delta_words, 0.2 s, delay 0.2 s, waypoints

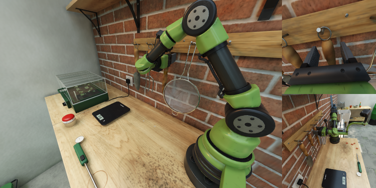R 130 56 503, 68 -10 72, 73 0 -69, 62. Camera 1305, 0 47 88, 100 0 0

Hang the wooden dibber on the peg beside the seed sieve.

R left 45 near 47
